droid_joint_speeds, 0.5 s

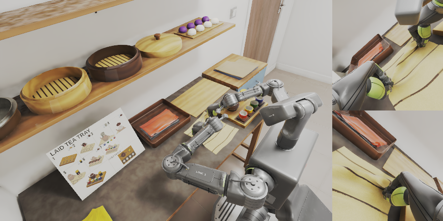R joints 85 60 -87 124 53 -75 72, 471 -209 15, 2 4 -100, 100 -3 2, 0, tips 13 44 124, 21 50 126, 4 50 125, -12 47 121, -28 49 109. L joints 85 20 -82 119 50 -94 84, 426 -21 48, 4 -3 -100, -98 19 -4, 0, tips 16 -38 123, 22 -45 124, 4 -48 125, -12 -47 121, -28 -49 109. Torso joints 242. Base. Camera -5 622 939, 56 -50 -66, -73 -67 -11

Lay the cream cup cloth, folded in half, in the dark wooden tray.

[0.05, 0.02, 0.04, 0.04, 0.07, -0.06, -0.01, 1.00, 0.000, -0.008, 0.002, 0.001, 0.008, 0.003, 0.001, 0.005, 0.000, -0.001, 0.006, 0.001, -0.001, 0.006, 0.001, 0.00, 0.00, 0.00, 0.01, 0.00, 0.00, 0.00, 1.00, 0.000, 0.000, 0.000, 0.000, 0.000, 0.000, 0.000, 0.000, 0.000, 0.000, 0.000, 0.000, 0.000, 0.000, 0.000, 0.000, 0.000, 0.000, 0.000]
